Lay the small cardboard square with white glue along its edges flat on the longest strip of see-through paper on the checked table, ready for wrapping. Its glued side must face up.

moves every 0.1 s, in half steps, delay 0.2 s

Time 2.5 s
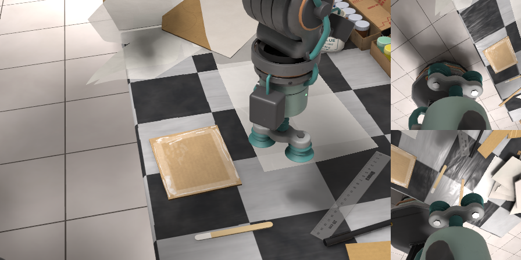C541 R521612368500600501584500445040e482492355 L448586451500600501584500445040e383496424

hold
R494504509500504500500
R483512525500510500500
R472524545500516500500
R462534560500522500500
R455540571500528500500
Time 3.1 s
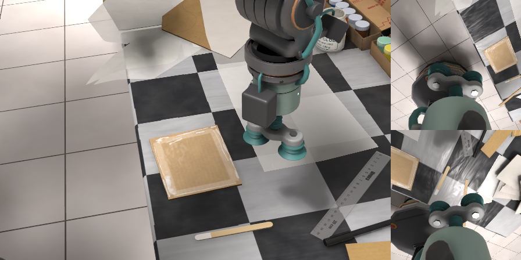C541 R516616375500600501578500438040e481493358 L448586451500600501584500445040e383496424

R454544575500530500500
R452548576500530500500
R455550573500530500500
R455552573500530500500
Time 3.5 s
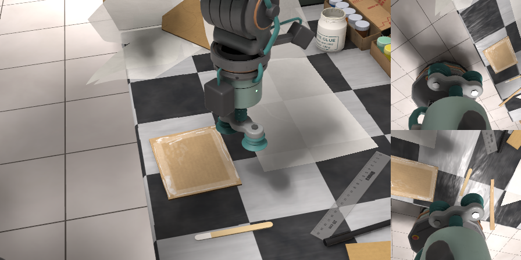C541 R507624389500600500565500424040e479501369 L448586451500600501584500445040e383496424

R455556571500530498500
R459562566502530499500
R462566560502528500500
R471564548500524500500
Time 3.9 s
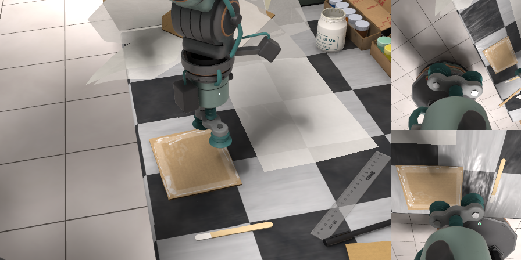C541 R497637405500600500546500411040e477512379 L448586451500600501584500445040e383496424

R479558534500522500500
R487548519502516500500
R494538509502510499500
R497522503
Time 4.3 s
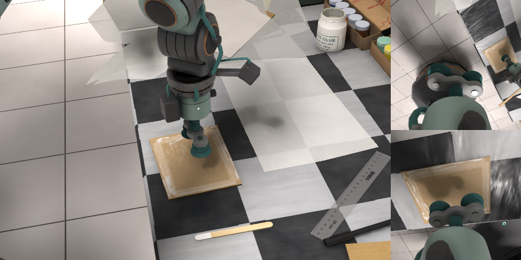C541 R492651413500600500530500405040e478524386 L448586451500600501584500445040e383496424

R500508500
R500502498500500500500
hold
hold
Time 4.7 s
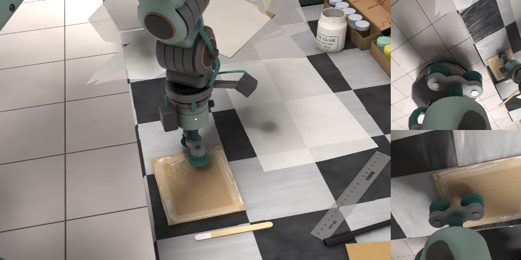C541 R492653413500600500529500404040e478527387 L448586451500600501584500445040e383496424

R501498490
R501498473500504500500
R502500461500506500500
R500504452500506502500
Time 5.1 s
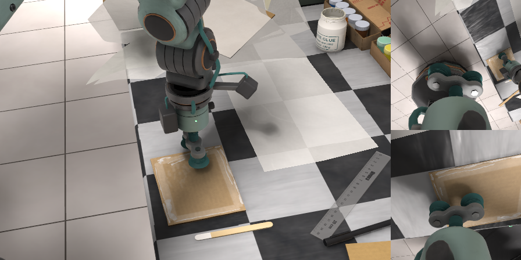C541 R492653411500600500528500404040e479526386 L448586451500600500584500445040e383496424

R501506457500506502500
R502508468500506500500
R501506482
hold
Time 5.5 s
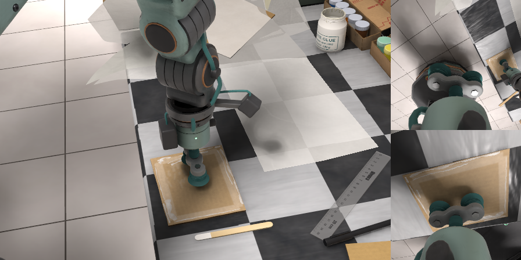C541 R492654402500600500523500403040e482525384 L448586451500600500584500445040e383496424

hold
R500500500500500500460
R500504500
R500508500
R500512500
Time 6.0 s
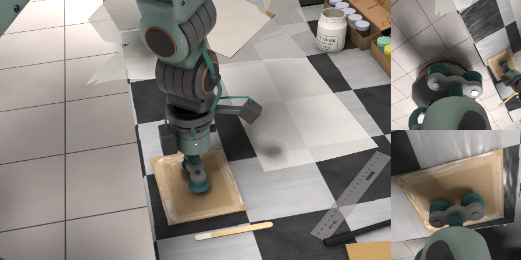C541 R492654401500600500523500403040e482525384 L448586451500600501584500445040e383496424

R500512500
R500510500
R500510500
R500512500
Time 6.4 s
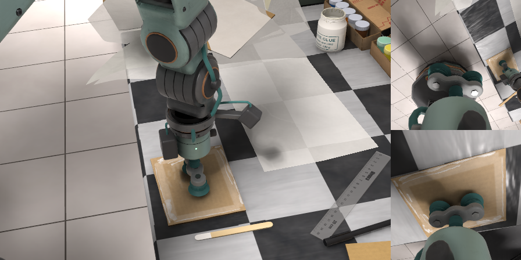C541 R492657401500600500523500403000e483528385 L448586451500600501584500445040e383496424

R500512500
R500510500
R500498500
hold
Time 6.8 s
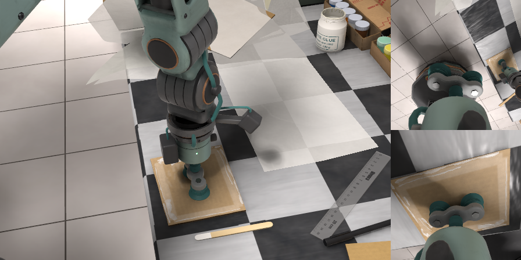C541 R492659401500600501523501403000e483529385 L448586451500600501584500445040e383496424

hold
hold
R500500500
hold
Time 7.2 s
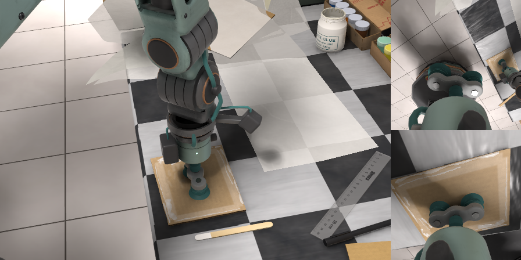C541 R492659401500600500523500403000e483529385 L448586451500600501584500445040e383496424

R500490500
R503468503
R516454517
R540450539
R560456557
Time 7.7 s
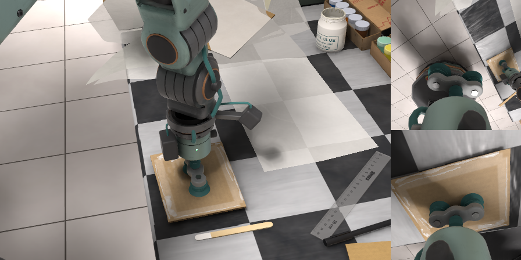C541 R493654402500600500523500403000e483524384 L448586451500600500584500445040e383496424

R573470568
R580484576500498500500
R580492576
R580498576
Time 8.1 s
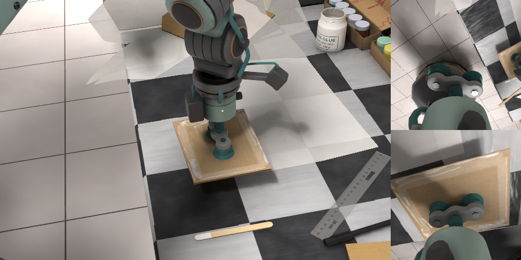C541 R507646415500600500523500403000e486525382 L448586451500600501584500445040e383496424

R580506576
R578514575
R573524570
R559534558502498499500
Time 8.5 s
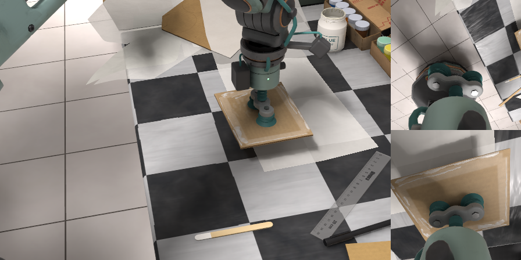C541 R524646431499600499524499403000e491541384 L448586451500600501584500445040e383496424

R540546539
R521546522
R508536508
R501526502500500500500
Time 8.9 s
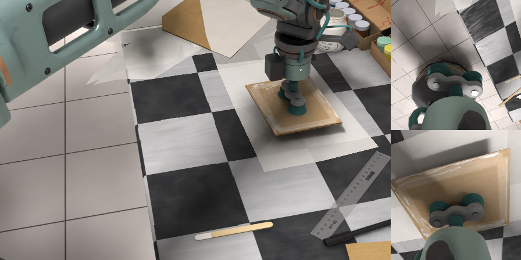C541 R535654442499600500525500403000e494562385 L448586451500600501584500445040e383496424

R500518500
R500510500
hold
hold
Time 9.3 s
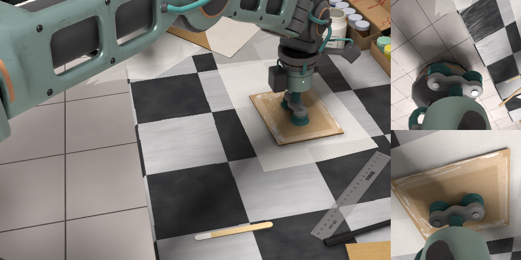C541 R536658443500600500525500403000e494568384 L448586451500600501584500445040e383496424

R498504500500500500530
R498502500
R499500498
R500494498
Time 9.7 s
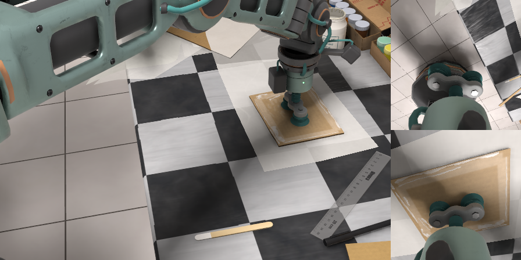C541 R536658443500600500525501403000e494567384 L448586451500600501584500445040e383496424

R500476500
R500458500
R500434500
R500416500
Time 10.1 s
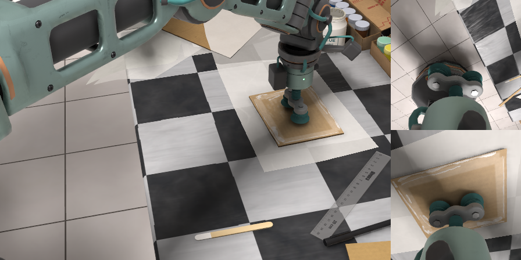C541 R536654442500600500525500403040e494562385 L448586451500600500584500445040e383496424

R500412500
R498422500
R500440500
R500460500
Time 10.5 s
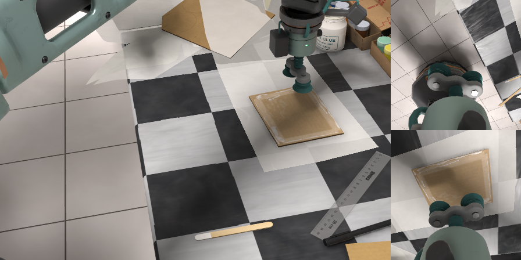C541 R536636442500600501525501403040e493546384 L448586451500600500584500445040e383496424

R500482500
R500494500
hold
hold
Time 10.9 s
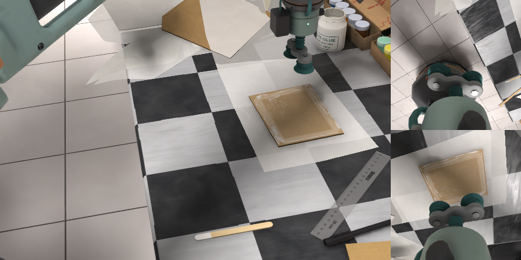C541 R536631442500600500525500403040e493542383 L448586451500600501584500445040e383496424

hold
hold
hold
hold
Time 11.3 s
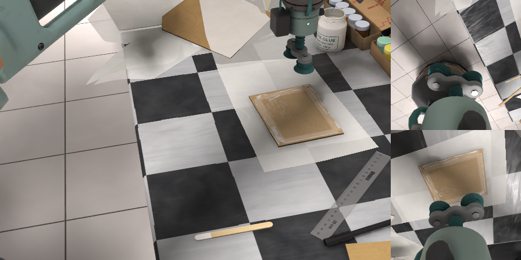C541 R536631442500600500525500403040e493542383 L448586451500600501584500445040e383496424

hold
hold
hold
hold
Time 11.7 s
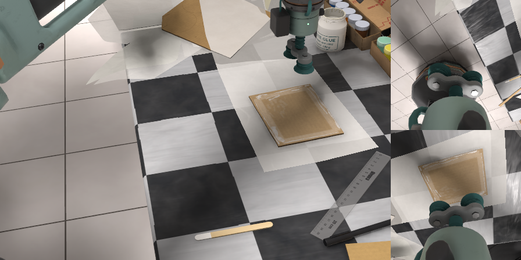C541 R536631442500600500525500403040e493542383 L448586451500600501584500445040e383496424

done
